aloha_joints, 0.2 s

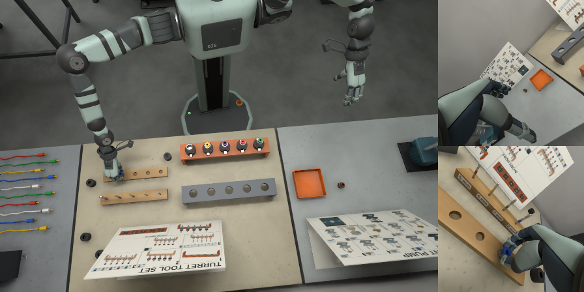R joints 126 64 -7 92 -3 11 -52, 444 -521 36, 0 0 -100, 97 -26 0, 12, tips 13 27 103, 20 50 105, 5 52 105, -8 34 53. L joints 156 -14 -59 124 -56 -11 -15, 430 344 355, 0 0 -100, -100 0 0, 81, tips 13 10 103, 18 -89 104, 3 -89 105, -11 -90 102. Torso joints 760. Base. Camera 785 -162 1087, -33 7 -94, 23 97 0
[2.714, -0.250, -1.029, 2.159, -0.978, -0.190, -0.262, 1.00, 0.013, 0.010, 0.103, 0.018, -0.089, 0.104, 0.003, -0.089, 0.105, -0.011, -0.090, 0.102, 2.199, 1.116, -0.115, 1.614, -0.047, 0.184, -0.901, 0.15, 0.013, 0.027, 0.103, 0.020, 0.050, 0.105, 0.005, 0.052, 0.105, -0.008, 0.034, 0.053, 0.760, 0.000, 0.000, 0.000]

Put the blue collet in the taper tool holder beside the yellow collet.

[2.714, -0.249, -1.029, 2.159, -0.978, -0.190, -0.263, 1.00, 0.013, 0.010, 0.103, 0.018, -0.089, 0.104, 0.003, -0.089, 0.105, -0.011, -0.090, 0.102, 2.240, 1.113, -0.139, 1.633, -0.035, 0.184, -0.900, 0.00, 0.014, 0.037, 0.100, 0.019, 0.046, 0.103, 0.005, 0.046, 0.102, -0.008, 0.034, 0.051, 0.760, 0.000, 0.000, 0.000]
